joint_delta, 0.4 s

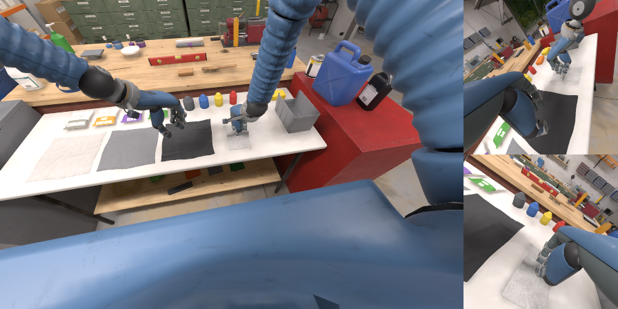R joints 122 -8 7 109 16 26 -8, 686 -161 842, 1 0 -100, 100 2 1, 0, tips 28 69 194, 37 93 199, 7 89 197, -22 90 194. L joints 132 22 21 114 22 3 -76, 639 149 970, 1 0 -100, -71 71 0, 43, tips 27 -41 198, 37 -109 200, 7 -109 200, -22 -110 194. Torso joints 320. Camera 94 -13 1474, 57 -11 -81, -19 -98 0

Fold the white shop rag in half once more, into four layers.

R555495493487511432495500t501514495i500486496m500498499r500497500 L500500500500500500500499t500500500i500500500m500499500r500500500
